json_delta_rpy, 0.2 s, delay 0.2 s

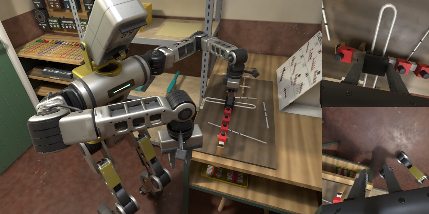R 455 -50 1011, 0 0 -100, -54 -84 0, 35. L 326 427 923, 0 0 -100, 46 -89 0, 47. Base. Camera 743 -359 1547, -60 52 -61, 68 73 -5

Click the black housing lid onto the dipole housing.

{"left": {"position": {"x": -0.2, "y": 0.1, "z": -5.8}, "grip": 0.34}}
